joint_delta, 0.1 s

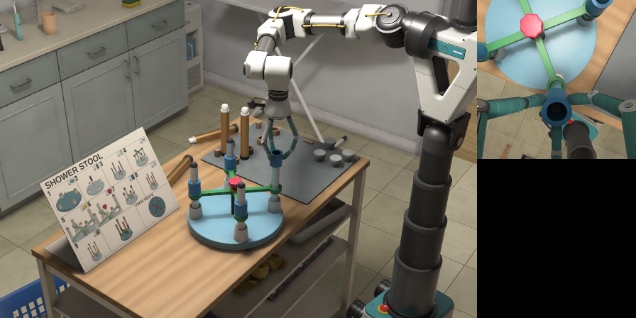R joints 50 75 -56 114 -101 90 32, 398 -332 246, 0 1 -100, -100 -8 -1, 33, tips 0 -23 199, 20 12 199, -20 12 199. Torso joints 541. Base. Camera 1709 920 1383, -57 -62 -54, -74 68 0

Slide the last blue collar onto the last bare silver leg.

R461490479483463450496485t500511497i483491494m517491494 B500500500
